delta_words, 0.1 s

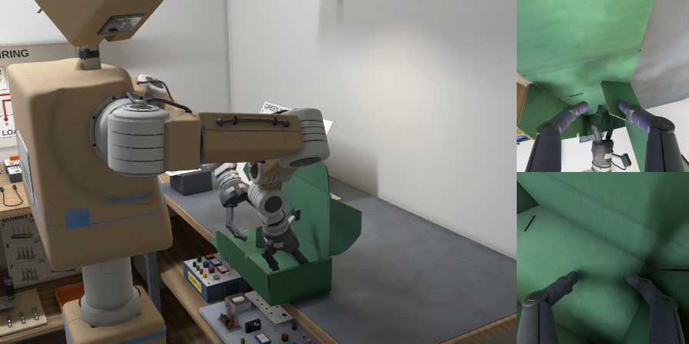R 62 640 1207, 23 93 28, 78 -1 -62, 70, tips 0 -44 146, 0 43 147. L -27 605 1379, 39 69 -60, 91 -18 38, 45, tips 0 32 146, 0 -29 147. Base. Camera 659, -1 30 95, 100 2 0

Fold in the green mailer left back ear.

R left 1 down 7 away 1 tipleft 1 close 2t500499500i500496500 L right 2 down 2 near 30 tipaway 6 ccw 2 tipright 2 close 1t500499500i500499500 B500500500
